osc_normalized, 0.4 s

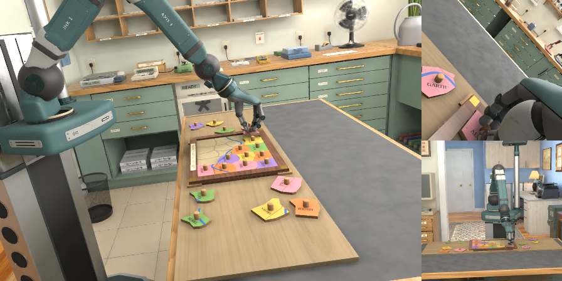R 566 270 48, 1 -2 -100, 88 48 0, 5, tips 15 38 124, 24 58 125, 6 58 125. Camera 814 -698 377, -35 87 -34, 94 33 -12

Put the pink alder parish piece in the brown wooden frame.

[0.006, -0.006, -0.048, 0.000, 0.000, -0.014, 1.00, 0.000, 0.000, 0.000, 0.000, 0.000, 0.000, 0.000, 0.000, 0.000]
